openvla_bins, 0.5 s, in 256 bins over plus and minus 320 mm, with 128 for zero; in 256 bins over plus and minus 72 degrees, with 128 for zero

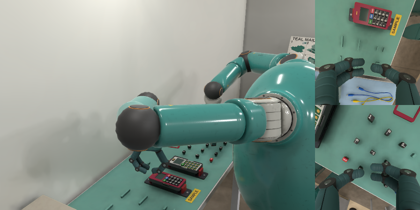R 224 160 1419, 2 93 38, -13 -37 92, 12, tips 0 -15 130, 12 14 130, -12 13 130. L -24 214 1078, 3 92 39, 92 12 -36, 12, tips 0 15 130, 12 -14 130, -12 -14 130. Base. Camera 1555, -2 -92 -39

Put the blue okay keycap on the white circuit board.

163 118 163 129 181 150 25 128 128 128 128 128 128 128 128 128 128 128 128 128 128 128 23 128 128 128 128 128 128 128 128 128 128 128 128
